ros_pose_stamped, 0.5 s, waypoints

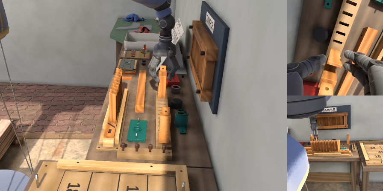R 947 46 123, 0 1 -100, -96 -28 -1, 42, tips 0 -33 176, 15 31 178, -15 32 178. Base. Camera 909 -1468 698, -3 91 -41, 100 5 4
pose: {position: {x: 0.9467, y: 0.0455, z: 0.1233}, orientation: {x: -0.801, y: 0.599, z: 0.001, w: 0.004}}
gripper: {position: 0.0417}
thumb: {thumb_x: 0.0000, thumb_y: -0.0329, thumb_z: 0.1763}
index: {index_x: 0.0152, index_y: 0.0309, index_z: 0.1778}
middle: {middle_x: -0.0152, middle_y: 0.0319, middle_z: 0.1780}
base: {forward: 0.0000, left: 0.0000, turn_left: 0.000}

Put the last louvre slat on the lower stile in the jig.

pose: {position: {x: 0.9474, y: 0.0467, z: 0.1176}, orientation: {x: -0.801, y: 0.599, z: 0.001, w: 0.004}}
gripper: {position: 0.0259}
thumb: {thumb_x: 0.0000, thumb_y: -0.0247, thumb_z: 0.1763}
index: {index_x: 0.0152, index_y: 0.0230, index_z: 0.1778}
middle: {middle_x: -0.0152, middle_y: 0.0229, middle_z: 0.1781}
